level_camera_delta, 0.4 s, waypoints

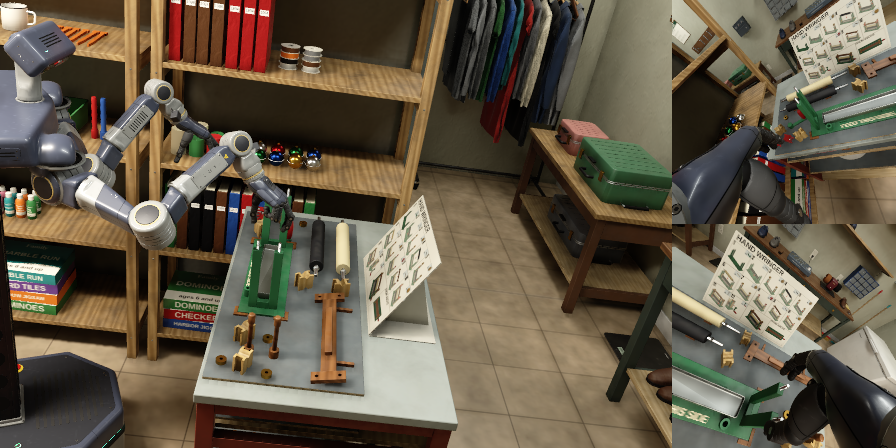R -63 842 1577, -5 100 0, 99 5 -14, 67, tips 15 6 124, 24 88 125, 6 88 125, -10 40 66, -22 39 60. L -316 814 1876, 0 100 0, -91 0 -41, 96, tips 15 12 123, 21 -106 124, 4 -106 125, -13 -107 122, -28 -104 102. Base. Camera 1114, 7 46 89, 99 -14 0

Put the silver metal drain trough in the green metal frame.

R506508611500489502501t500500500i500500500m500499500r500500500l500500500 L500500500500500500500
